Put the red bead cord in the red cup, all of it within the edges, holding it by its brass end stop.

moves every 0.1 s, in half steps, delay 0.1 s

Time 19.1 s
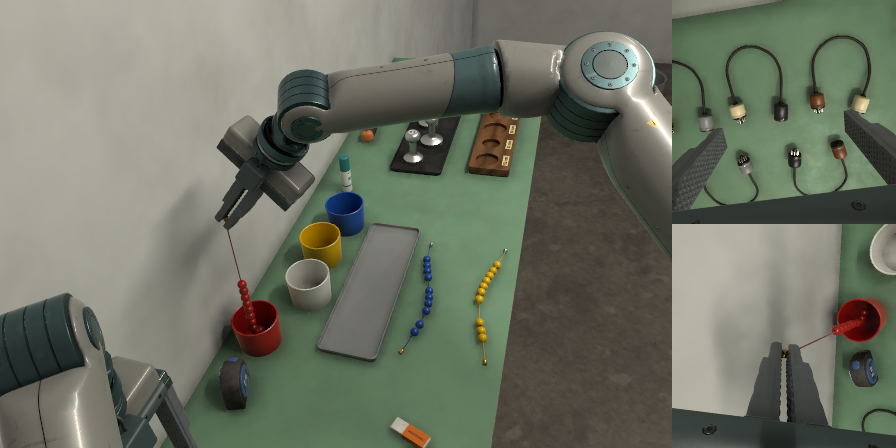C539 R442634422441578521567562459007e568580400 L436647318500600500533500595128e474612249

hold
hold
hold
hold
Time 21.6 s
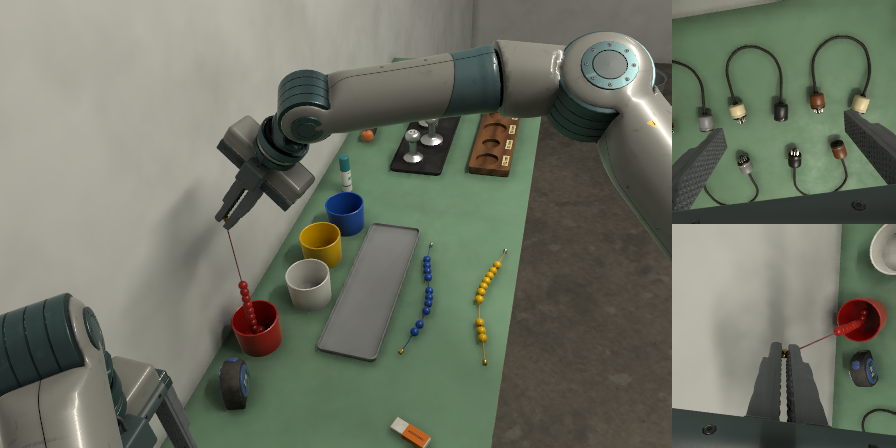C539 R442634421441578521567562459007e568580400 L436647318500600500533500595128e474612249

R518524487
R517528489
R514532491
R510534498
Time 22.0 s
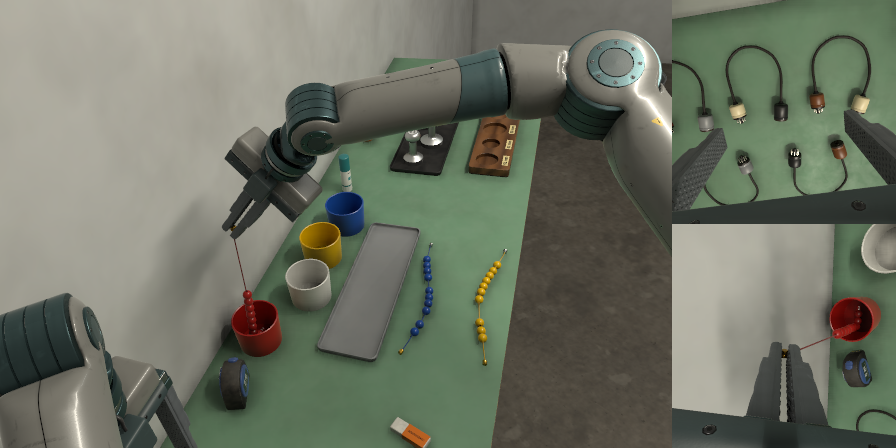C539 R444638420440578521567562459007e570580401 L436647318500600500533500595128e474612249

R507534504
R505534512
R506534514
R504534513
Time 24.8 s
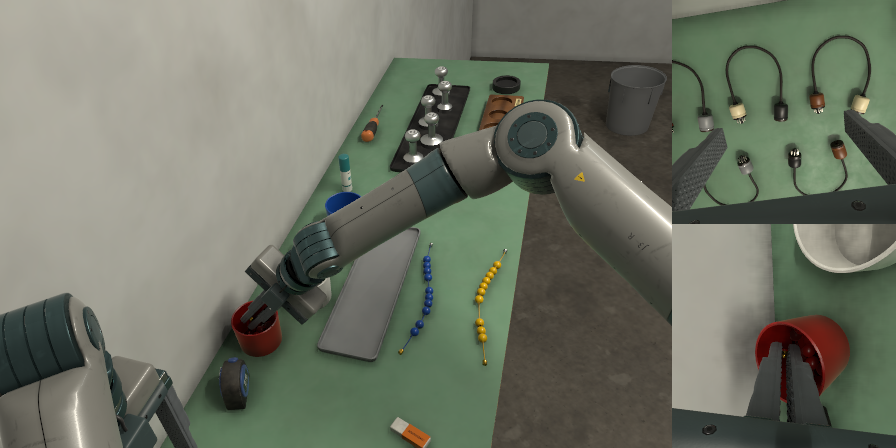C539 R439693423441578521567562459007e556602405 L436647318500600500533500595128e474612249

hold
R502498496500500500510
hold
hold
hold
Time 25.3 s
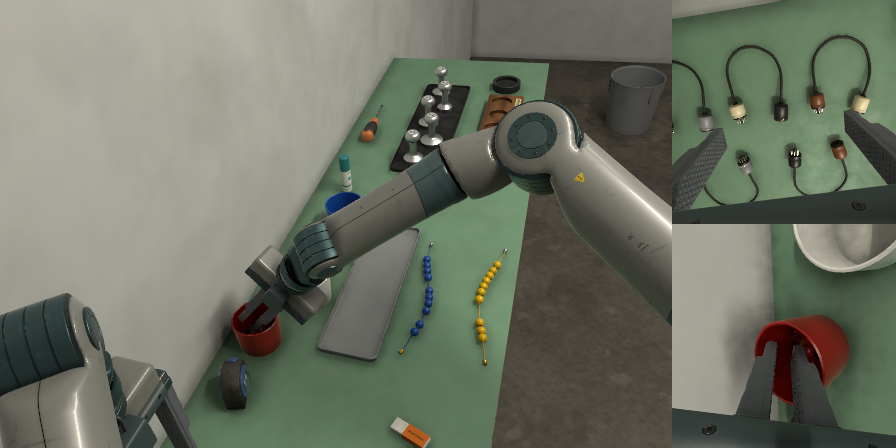C539 R439694422441578521567562459017e555602404 L436647318500600500532500595128e474612249

R506484496
R512462495
R520430492
R527400487
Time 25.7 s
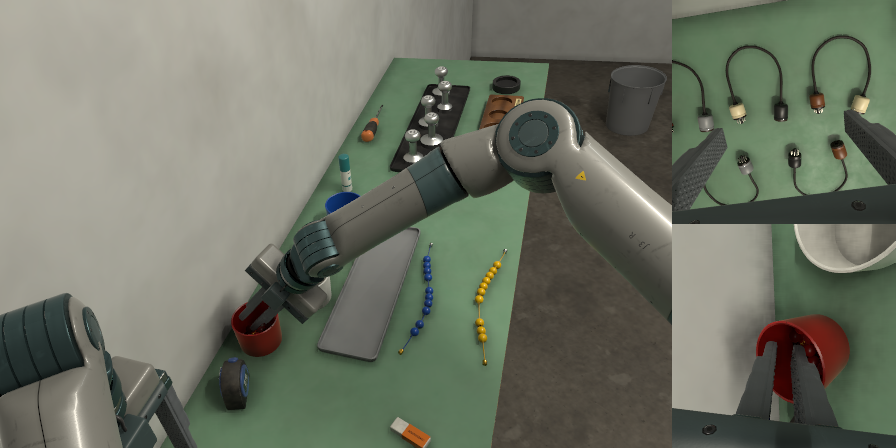C539 R440691422441578521567562459017e558599405 L436647318500600500533500595128e474612249

R534378486500500500505
R535370484
R535374484500500500518
R531390487
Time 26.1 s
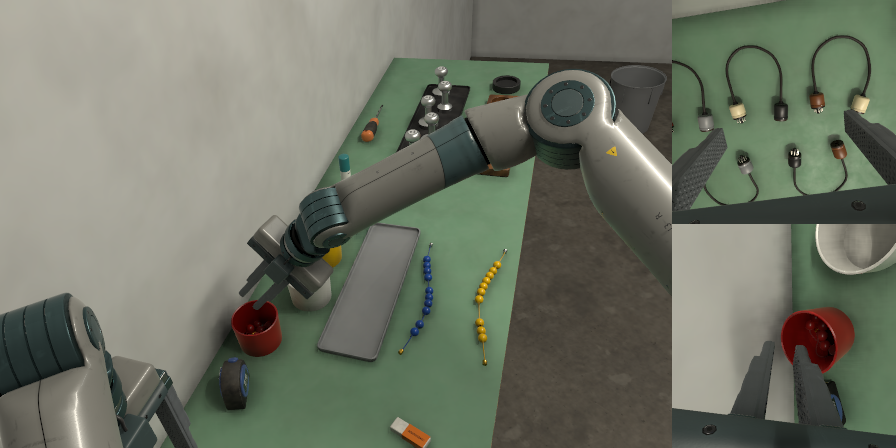C539 R445672420440577521566562459036e567589405 L436647318500600500533500595128e474612249

R523416490
hold
R506478496
hold
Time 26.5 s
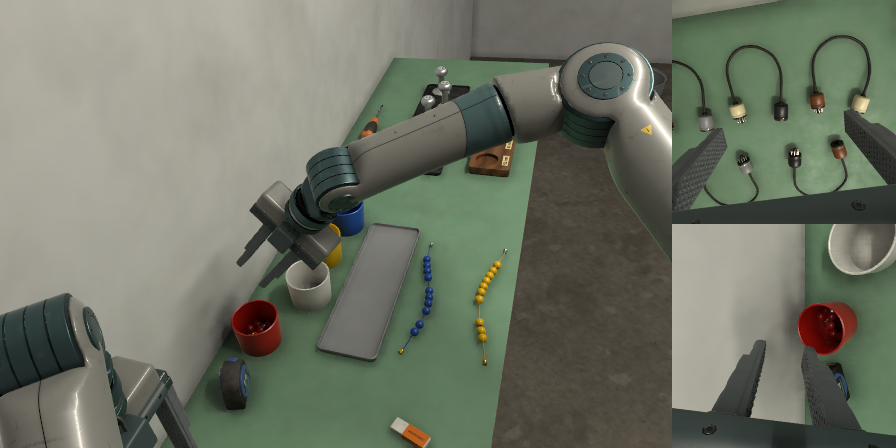C539 R448659419440578521566562459040e572585405 L436647318500600500533500595128e474612249

hold
R502496496
hold
hold
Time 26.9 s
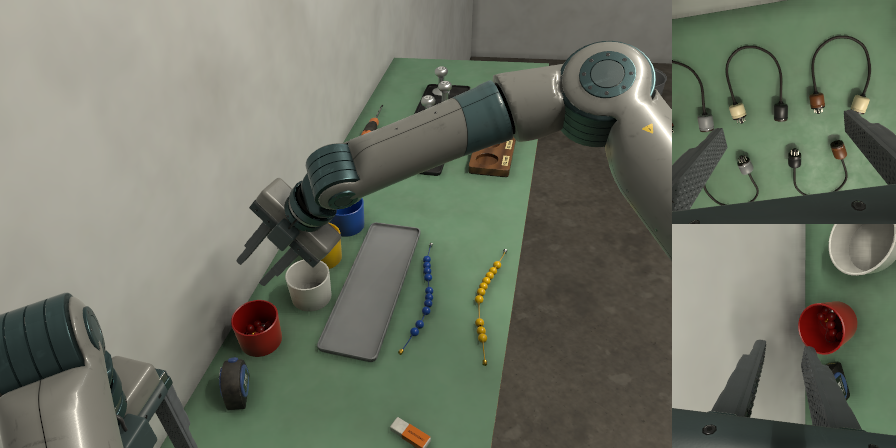C539 R448659419440578521567562458040e572585405 L436647318500600500533500595128e474612249

hold
hold
hold
hold
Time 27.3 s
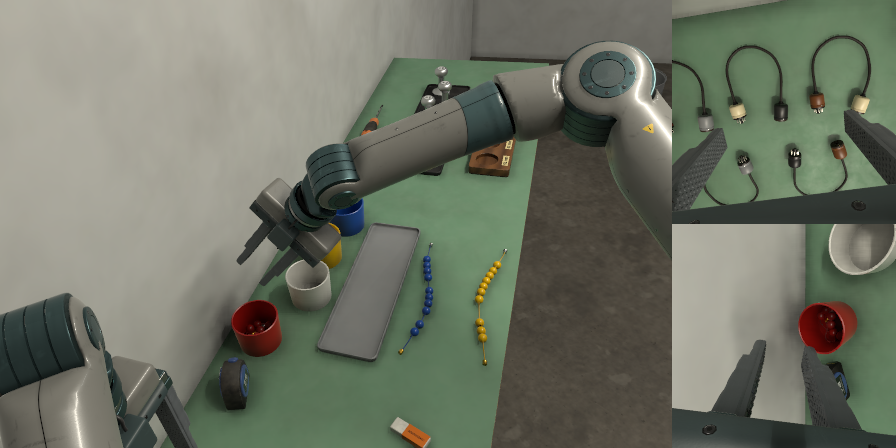C539 R448659419440578521567562459040e572585405 L436647318500600500533500595128e474612249

hold
hold
hold
hold
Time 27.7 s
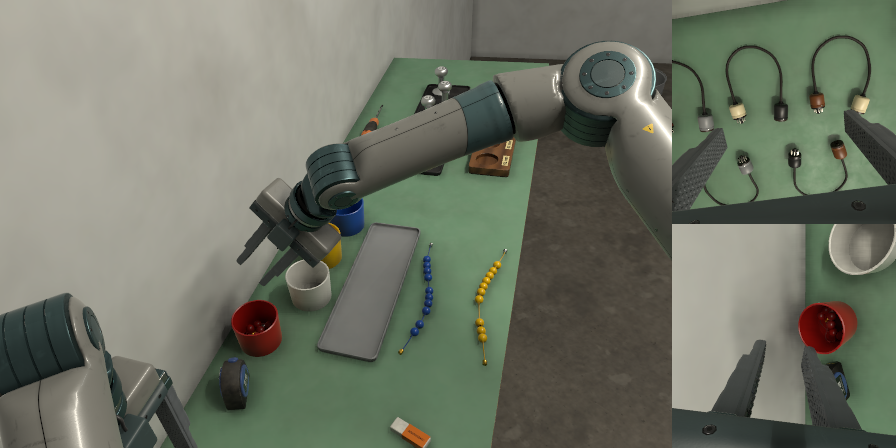C539 R448659419440578521567562459040e572585405 L436647318500600500533500595128e474612249

done
